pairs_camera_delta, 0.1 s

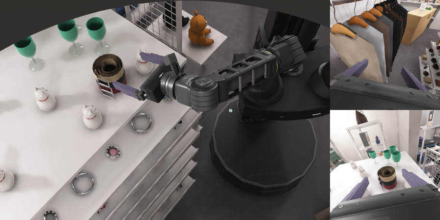R -95 -111 1076, -72 -28 63, 59 -72 36, 110. L 770 103 1225, -28 93 22, -85 -35 39, 110. Camera 1634, -4 -47 -88

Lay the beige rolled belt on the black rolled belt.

R: position x=+9 y=+3 z=-9 rotation rx=+0.1 ry=+0.1 rz=+0.2 | L: position x=+0 y=+0 z=+0
